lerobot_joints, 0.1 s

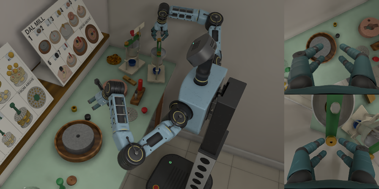R joints 147 65 -140 95 -77 89 168, 479 -420 262, 10 -12 -99, 84 54 2, 32, tips 19 -24 131, 19 24 131, -19 22 130, -19 -22 130. L joints 112 81 -88 128 -94 81 -59, 466 283 299, 55 -7 -83, -27 -96 -10, 39, tips 18 27 131, 19 -28 131, -19 -27 131, -19 27 131. Torso joints 732. Base. Camera -149 1011 1386, 31 -61 -73, -87 -49 4
{"right_j1.pos": 146.9, "right_j2.pos": 65.1, "right_j3.pos": -139.8, "right_j4.pos": 95.0, "right_j5.pos": -77.4, "right_j6.pos": 89.1, "right_j7.pos": 167.6, "right_grip.pos": 29, "right_thumb_x.pos": 18.8, "right_thumb_y.pos": -24.0, "right_thumb_z.pos": 130.5, "right_index_x.pos": 18.6, "right_index_y.pos": 24.4, "right_index_z.pos": 130.9, "right_middle_x.pos": -18.6, "right_middle_y.pos": 21.6, "right_middle_z.pos": 130.0, "right_ring_x.pos": -18.6, "right_ring_y.pos": -21.6, "right_ring_z.pos": 130.0, "left_j1.pos": 112.3, "left_j2.pos": 81.1, "left_j3.pos": -87.8, "left_j4.pos": 128.2, "left_j5.pos": -94.2, "left_j6.pos": 80.8, "left_j7.pos": -59.3, "left_grip.pos": 35, "left_thumb_x.pos": 18.1, "left_thumb_y.pos": 27.3, "left_thumb_z.pos": 131.3, "left_index_x.pos": 18.6, "left_index_y.pos": -27.7, "left_index_z.pos": 130.7, "left_middle_x.pos": -18.6, "left_middle_y.pos": -27.1, "left_middle_z.pos": 130.8, "left_ring_x.pos": -18.6, "left_ring_y.pos": 27.3, "left_ring_z.pos": 130.6, "t1.pos": 731.5, "forward.pos": 0.0, "left.pos": 0.0, "turn_left.pos": 0.0}

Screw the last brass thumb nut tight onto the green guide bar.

{"right_j1.pos": 138.7, "right_j2.pos": 69.8, "right_j3.pos": -128.0, "right_j4.pos": 95.0, "right_j5.pos": -79.7, "right_j6.pos": 90.3, "right_j7.pos": 137.2, "right_grip.pos": 30, "right_thumb_x.pos": 18.8, "right_thumb_y.pos": -24.2, "right_thumb_z.pos": 130.5, "right_index_x.pos": 18.6, "right_index_y.pos": 24.9, "right_index_z.pos": 130.9, "right_middle_x.pos": -18.6, "right_middle_y.pos": 24.4, "right_middle_z.pos": 130.2, "right_ring_x.pos": -18.6, "right_ring_y.pos": -24.6, "right_ring_z.pos": 130.2, "left_j1.pos": 112.3, "left_j2.pos": 81.1, "left_j3.pos": -87.8, "left_j4.pos": 128.2, "left_j5.pos": -94.2, "left_j6.pos": 80.8, "left_j7.pos": -59.3, "left_grip.pos": 35, "left_thumb_x.pos": 18.1, "left_thumb_y.pos": 27.2, "left_thumb_z.pos": 131.3, "left_index_x.pos": 18.6, "left_index_y.pos": -27.9, "left_index_z.pos": 130.7, "left_middle_x.pos": -18.6, "left_middle_y.pos": -27.1, "left_middle_z.pos": 130.7, "left_ring_x.pos": -18.6, "left_ring_y.pos": 27.5, "left_ring_z.pos": 130.6, "t1.pos": 731.7, "forward.pos": 0.0, "left.pos": 0.0, "turn_left.pos": 0.0}
